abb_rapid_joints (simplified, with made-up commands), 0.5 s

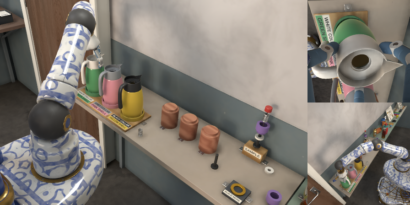R joints -26 54 29 60 -34 66 94, 565 377 172, 17 -2 -98, 77 -62 15, 71, tips 0 -43 145, 38 23 145, -37 23 145. Torso joints 497. Base. Camera -305 -615 853, 67 48 -57, 61 -79 5
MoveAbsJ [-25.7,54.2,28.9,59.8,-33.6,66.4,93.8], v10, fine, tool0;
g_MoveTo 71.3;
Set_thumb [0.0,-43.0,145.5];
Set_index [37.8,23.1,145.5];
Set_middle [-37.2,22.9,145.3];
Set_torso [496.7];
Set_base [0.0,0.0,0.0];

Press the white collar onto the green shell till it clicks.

MoveAbsJ [-25.8,53.6,29.1,58.1,-32.8,68.8,92.5], v30, fine, tool0;
g_MoveTo 56.7;
Set_thumb [0.0,-22.5,140.5];
Set_index [10.3,6.2,136.9];
Set_middle [-9.5,5.3,136.4];
